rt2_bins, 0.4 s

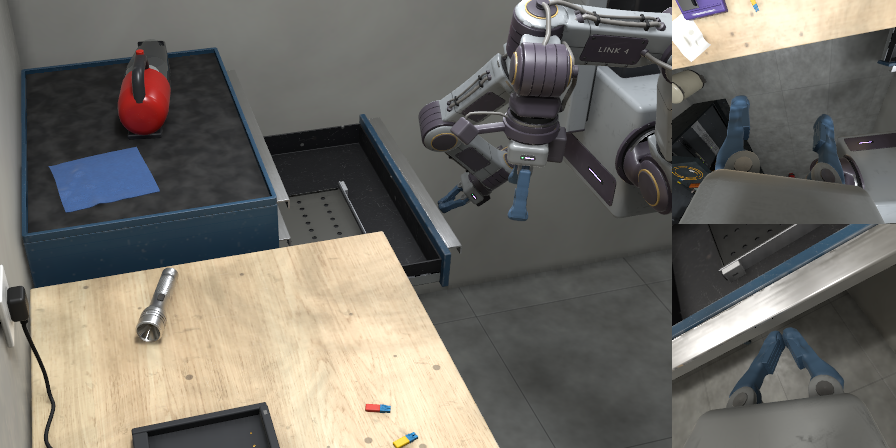R 132 -420 62, 74 -20 -64, -26 -97 -1, 0. L 344 303 600, 3 -1 -100, -42 -91 0, 72. Base. Camera 843 1209 1275, -22 -78 -58, -96 27 0

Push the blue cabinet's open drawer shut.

0 181 128 128 127 125 128 255 128 128 128 128 128 128 0 128 128 128
